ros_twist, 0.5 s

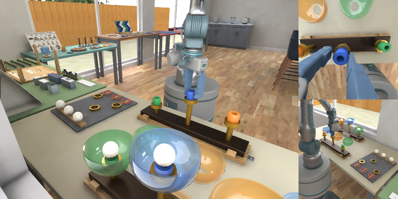R 278 292 192, 0 0 -100, 10 -99 0, 45. Base. Camera 737 805 484, -43 -79 -44, -88 47 1

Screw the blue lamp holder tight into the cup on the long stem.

twist: {linear: {x: -0.002, y: 0.001, z: -0.001}, angular: {x: 0.00, y: -0.01, z: -0.12}}
gripper: {position: 0.027}
cmd_vel: {linear: {x: 0.000, y: 0.000}, angular: {z: 0.000}}
